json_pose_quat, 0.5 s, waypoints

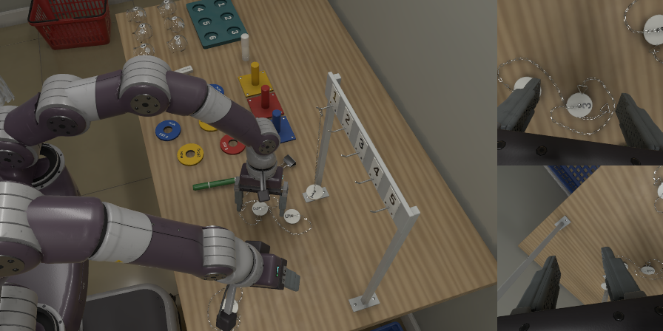R 516 -194 1058, 46 4 -88, -81 43 -41, 52. L 543 64 868, -7 -21 -97, -93 36 -1, 94. Camera 421 -480 1875, 10 55 -83, 98 -22 -3
{"right": {"position": [0.516, -0.194, 1.058], "rotation": [0.212, -0.522, 0.818, -0.113], "gripper": 0.052}, "left": {"position": [0.543, 0.064, 0.868], "rotation": [0.090, 0.560, -0.821, 0.067], "gripper": 0.094}}

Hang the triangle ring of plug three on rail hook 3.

{"left": {"position": [0.537, 0.059, 0.837], "rotation": [0.088, 0.557, -0.824, 0.066], "gripper": 0.020}}
